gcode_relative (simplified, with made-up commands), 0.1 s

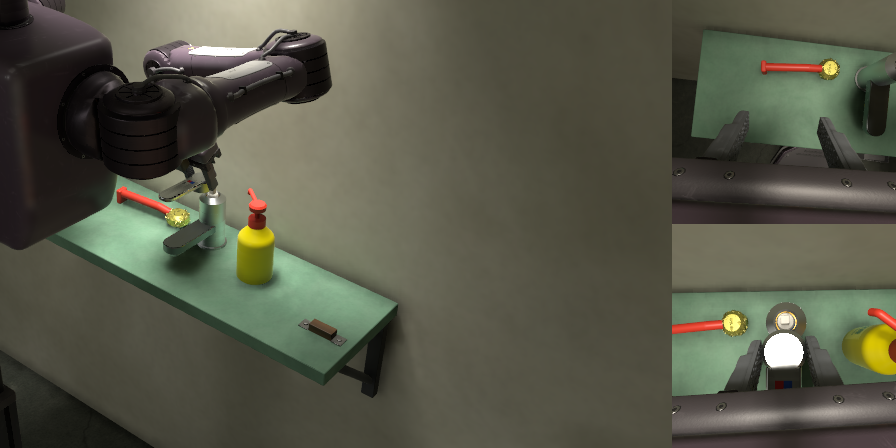R 485 34 165, 42 3 -90, 7 -100 0, 43. L 398 235 233, 42 1 -91, 3 -100 0, 70. Base. Camera -604 -906 971, 74 42 -53, 55 -83 9

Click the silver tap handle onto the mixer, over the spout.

T1 G91 G1 X0.0 Y-0.3 Z0.0 A0.0 B0.0 C0.0 S31.4
